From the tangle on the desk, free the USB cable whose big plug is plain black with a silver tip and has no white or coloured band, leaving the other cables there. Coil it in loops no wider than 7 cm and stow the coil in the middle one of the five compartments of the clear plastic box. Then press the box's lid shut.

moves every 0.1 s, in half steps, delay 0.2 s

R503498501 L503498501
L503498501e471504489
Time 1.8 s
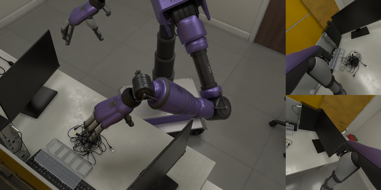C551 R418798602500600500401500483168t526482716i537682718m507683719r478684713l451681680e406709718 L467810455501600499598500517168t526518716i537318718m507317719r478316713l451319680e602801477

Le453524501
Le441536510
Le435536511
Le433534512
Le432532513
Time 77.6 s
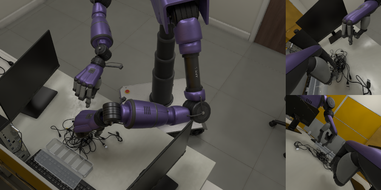C551 R422862527478583448469444423000t537577640i530584718m510577630r483570616l461568605e438799711 L437855473501600500594500465009t527444717i533393719m506423631r483430616l463432605e580815484

R437482457501508506500 Li501498500m498500500
R434482459501508506500
R435482458499508507500 Lm498500500
R434480459498508508500e513484442 Li500498501
R434480459498508508500
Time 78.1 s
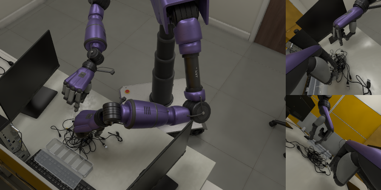C551 R403859515471582451467444424000t537577640i530584718m510577630r483570616l461568605e437793698 L438855473500600500594500465009t527444717i535394719m504423631r483430616l463431605e580815484

R433480457498508508500
R436482460498508508500
R437480462499508510500e528488432
R447482468498508508500e528490436
R461484476497508506500e530496447
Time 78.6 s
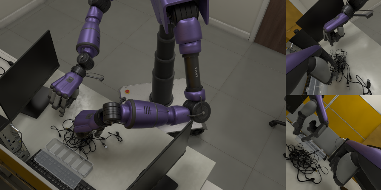C551 R384856504464581454466442426000t537577640i530584718m510577630r483570616l461568605e440787683 L438855473500600500594500465009t527444717i536393720m504423631r483430616l463431605e580815484

R479488487
hold
R501494502497502504500
hold
R501496502
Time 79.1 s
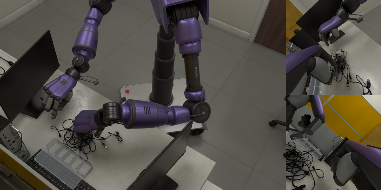C551 R380855502461580454465441427000t537577640i530584718m510577630r483570616l461568605e442786677 L438855473501600500594500465009t527444717i536393720m504423631r483430616l463431605e580815484

hold
R501494502
R500492500
R500492500
R501492502
hold
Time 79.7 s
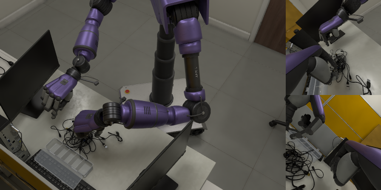C551 R379854502461579454465440428000t537577640i530584718m510577630r483570616l461568605e442786677 L437855473501600500594500465009t527444717i536393720m504423631r483430616l463431605e580815484

hold
hold
Re504488482
Re495476480
Re490468478
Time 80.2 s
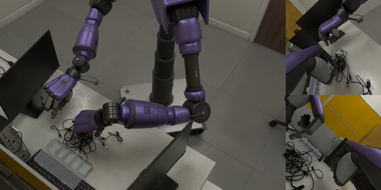C551 R379854502461579454465440428000t537577640i530584718m510577630r483570616l461568605e442786677 L438855473501600500594500465009t527444717i536393720m504423631r483430616l463431605e580815484

R503498501e489464476
Re491462475
R504496503501500502500e496472477
R510496506497504506500e516512488
R516496507492508511500e535548497
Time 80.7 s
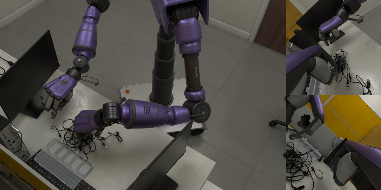C551 R379854502460579453465439428000t536577640i530584718m510577630r483570616l461568605e437778676 L437855473501600500594500465009t527444717i536393720m504423631r483430616l463431605e580815484

R524498510487512518500e549566498
R524498510483514523500e555564492
R525498509482516521500
R523496508484514520500
R520496507486510517500
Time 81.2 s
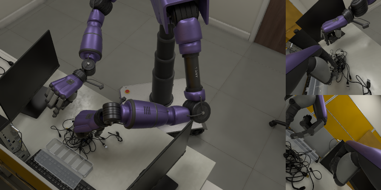C551 R383852504444566450468427439000t536577640i530584718m510577630r483570616l461568605e446792678 L437855473501600500594499465009t527444717i536393720m504423631r483430616l463431605e580815484

R515498506491508512500e542524477
hold
R504498500499502503500
hold
hold
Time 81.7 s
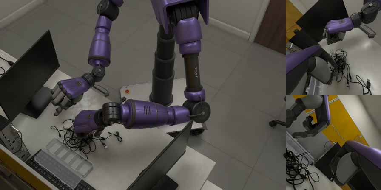C551 R385851505435557449472420446000t536577640i530584718m510577630r483570616l461568605e453797676 L438855473501600500594499465009t527444717i536393720m504423631r483430616l463431605e580815484

R504498503
hold
R505498502
R505500502
hold
hold
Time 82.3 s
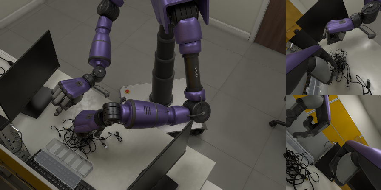C551 R385852505435557449472420446000t536577640i530584718m510577630r483570616l461568605e454798676 L437855473501600500594500465009t527444717i536393720m504423631r483430616l463431605e580815484

hold
L497500506501488502500t500496500i500502500
L491502512500478500500
L486504517498472501500i499502500
L483502519498468501500t500497500i499502500
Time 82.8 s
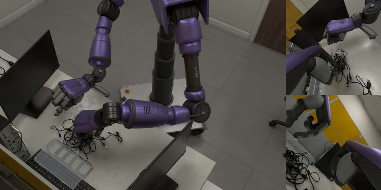C551 R385852505435557449472420446000t536577640i530584718m510577630r483570616l461568605e454798676 L437855474500600501596500471007t527442717i536394720m503423630r483430616l463431605e580817487

L484504520498466501500i499503500
L483504519498466501500e461536545
L483504519498466501500t499501500i499499499l501500500
L482504521498466501500t500496499i500504498m500500498r500500498l501500498
L484504520498466501500t500499500i500501500m499500500r500499500l501500500
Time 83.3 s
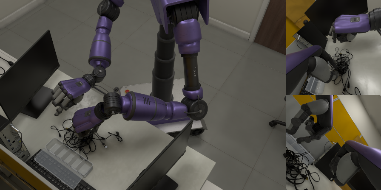C551 R385852505435557449472420446000t536577640i530584718m510577630r483570616l461568605e454798676 L432857478500600501600500502002t527438717i536396720m503424630r483430616l463431605e577825498

L484504520498468501500t500497499i500501499m499500499r500500499l500500499
L483504519497468499500t501490497i501508497m500500495r500499496l500499496
L482504517497470499500t501481494i502516494m500501494r500500495l501499495
L488514516499478498500t501482494i502515495m500501494r500500495l501499496
L494524510499488498500m500501494r500499495l501499496
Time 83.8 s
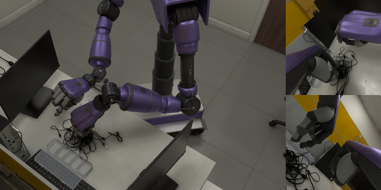C551 R385852505435557449472420446000t536577640i530584718m510577630r483570616l461568605e454798676 L427858483500600500594500534000t527431715i537404716m503423627r483429612l463431601e570833512

L500530504498496501500t500496499i498503499m500500494r500499495l501499496
L502526499t499503501i496496501m500500494r500499495l501499496
L503516501t499513504i496488504m499500510r500501509l500502508
L503504501500500500500t499510503i497487503m499500511
Lt500503501i499495501m500499506r500500506l500501505
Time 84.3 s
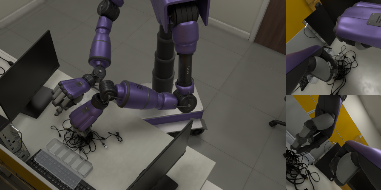C551 R385852505435557449472420446000t536577640i530584718m510577630r483570616l461568605e454798676 L425865484500600500591500542000t527427714i537405716m504424619r483429605l463429595e570835517

Lt501491497i501507497m500500496r500499496l501499496
Lt502485495i502515495m500501494r500500495
Lt501485495i502514495m500501494r500500495l501499496
Lt501489496i501511497m500500494r500499495l501499496
Lt501493498i500505499m500500494r500499495l501499496
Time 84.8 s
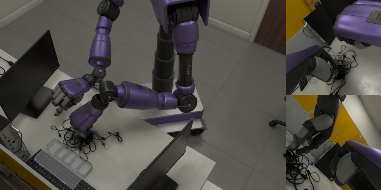C551 R385852505435557449472420446000t536577640i530584718m510577630r483570616l461568605e454798676 L425865484500600500591500542000t528426714i538405716m503425623r483430610l463430599e570835517

Lt500501501i498498501m500500494r500499495l501499496
Lt499508502i497491502m500500495r500499495l500499496
L503504501t499510503i497490503m500500495r500499495l500499496
L503510501t499512503i496493503m499500515r500501513l500503511
L503516501i495496502
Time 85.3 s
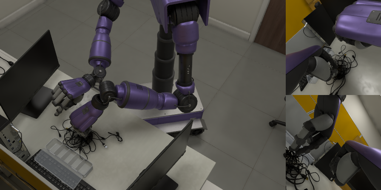C551 R385852505435557449472420446000t536577640i530584718m510577630r483570616l461568605e454798676 L425865484500600500591500542000t527431716i537399718m504424614r483428601l462428592e570835517

L504516500i497501501
L507516501t500498500i497501499m501498504
L505514502t501491498i498508497m502498498r500499497l500500498
L503508501t501486496i498513495m503500494r500500495l501499495
Lt501488496i498512496m503501494r500500495
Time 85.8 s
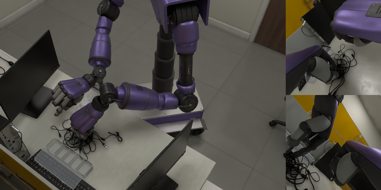C551 R385852505435557449472420446000t536577640i530584718m510577630r483570616l461568605e454798676 L426870484501600500591500542000t526435717i533395719m505425628r483429615l462431604e572835518

Lt501491497i499509497m503500494r500500495l502499496
Li499507498m502500494r500500495l501499496
Lm502500495r499499495l501499496
Li500506498m500500496
Lt501498499i500502499m500500501r499500500l501500500
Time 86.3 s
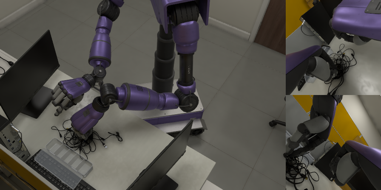C551 R385852505435557449472420446000t536577640i530584718m510577630r483570616l461568605e454798676 L426870484500600500591500542000t526428715i531403717m509425618r483429607l463430597e572835518

Lt501507502i499496501m500498506r500501503l501502504
Lt500514503i498491502m500500507r500501508l501502507
Lt500515503i497491503m501500505r500500507l500501507
Li497493502m501500504r500499506
Lt500503500i497495501m501500504l500500503
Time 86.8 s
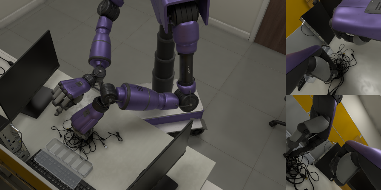C551 R385852505435557449472420446000t536577640i530584718m510577630r483570616l461568605e454798676 L426870484500600500591500542000t526437717i529397719m510424623r483430611l463431600e572835518

Lm500500504r500500502
Lm500500504
Li499499500m500499503
Li499500500
Lt500498501i500504500
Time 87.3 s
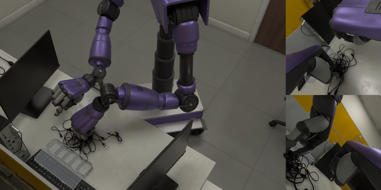C551 R385852505435557449472420446000t536577640i530584718m510577630r483570616l461568605e454798676 L426870484500600500591500542008t526443717i527392720m511424629r483430616l463432604e572835518

Lt500496501i501506500
Lt500495500i501507500
Lt500494500i501507500
Lt500494500i501507500
Lt500495500i501507500
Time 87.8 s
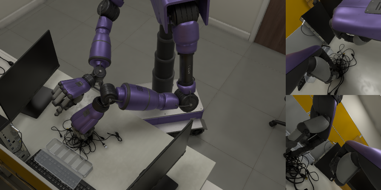C551 R385852505435557449472420446000t536577640i530584718m510577630r483570616l461568605e454798676 L426870484500600500591500542000t526438718i528399720m511424630r483430616l463432604e572835518

Lt500494499i501507499
Lt500494499i501508499
Li501507499
Lt500495500i501506499
Lt500495498i501507498r500500499
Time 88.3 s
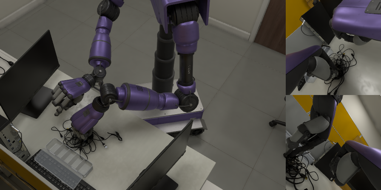C551 R385852505435557449472420446000t536577640i530584718m510577630r483570616l461568605e454798676 L426870484500600500591500542000t527432718i529406721m511424630r483430616l463432604e572835518

Lt501484495i503518494m500500496r500500496l500500497
Lt502474491i504528490m500501494r500500495l501499495
Lt502470489i505530488r500500495
Lm500500494r500500495l501499496
Li505527489m500500494r500499495l501499496
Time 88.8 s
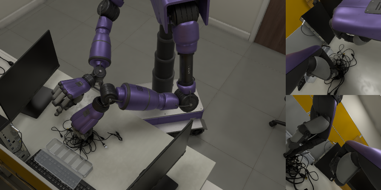C551 R385852505435557449472420446000t536577640i530584718m510577630r483570616l461568605e454798676 L426870484500600500591500542000t527431718i529411720m511424625r483430612l463431601e572835518

Lt500469489i502527489m500500495r500499495l501499496
Lm500500495r499499495l501499496
Lm500500495r499499495l500499496
Lm500500495r499499495l500499496
Lm500499495r500499496l500499496
